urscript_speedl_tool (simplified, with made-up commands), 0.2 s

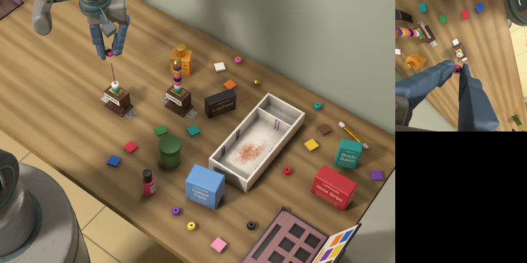R -210 983 943, 1 100 0, -99 1 -15, 15. Base. Camera 1176, 0 81 59, 100 0 0

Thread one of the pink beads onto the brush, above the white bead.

speedl(in_tool([0.021, -0.001, 0.040, 0.00, 0.00, 0.00]), a=5)
rq_move(220)
set_base([0.000, 0.000, 0.00])
